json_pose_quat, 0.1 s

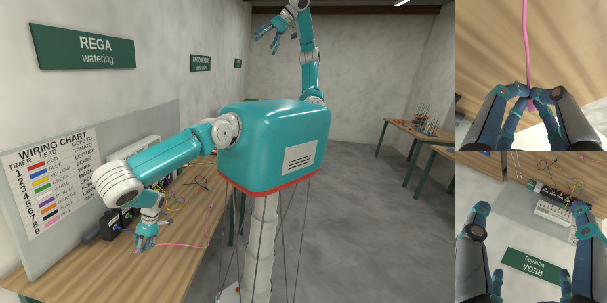R 286 -183 876, 57 28 -77, -26 95 15, 126, tips 0 -73 123, 72 0 123, 0 72 123, -72 0 123. L 168 498 85, 3 23 -97, -77 -62 -17, 6, tips 0 6 121, 10 0 121, 0 -14 123, -13 0 122. Base. Camera -561 677 777, 73 -58 -36, -60 -80 5
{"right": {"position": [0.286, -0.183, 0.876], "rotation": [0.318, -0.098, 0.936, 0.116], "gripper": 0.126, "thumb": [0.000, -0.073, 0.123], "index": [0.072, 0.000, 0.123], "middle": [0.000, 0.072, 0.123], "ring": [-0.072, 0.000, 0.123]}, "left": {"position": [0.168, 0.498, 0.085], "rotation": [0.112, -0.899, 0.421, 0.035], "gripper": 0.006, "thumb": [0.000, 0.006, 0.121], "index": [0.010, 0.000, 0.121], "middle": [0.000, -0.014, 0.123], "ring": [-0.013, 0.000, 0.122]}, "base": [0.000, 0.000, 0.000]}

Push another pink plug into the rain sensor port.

{"right": {"position": [0.287, -0.183, 0.876]}, "left": {"position": [0.202, 0.465, 0.122], "rotation": [0.112, -0.886, 0.449, 0.034], "gripper": 0.000, "thumb": [0.000, -0.010, 0.110], "index": [-0.014, 0.000, 0.103], "middle": [0.000, 0.015, 0.103], "ring": [0.014, 0.000, 0.103]}}
